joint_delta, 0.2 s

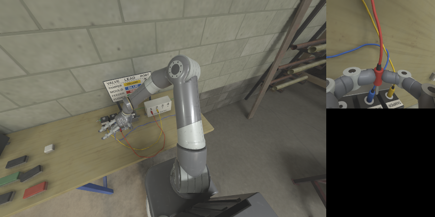R joints 20 43 48 114 -13 30 -95, 514 293 110, -3 49 -87, -31 83 47, 8, tips 0 -20 157, 30 125 156, 0 11 160, -30 125 156. Torso joints 827. Base. Camera 14 130 834, 62 -23 -75, -34 -94 0

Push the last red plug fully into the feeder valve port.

R540519501516538437531492t500515492i500501499m500476484r500500500 B500500500
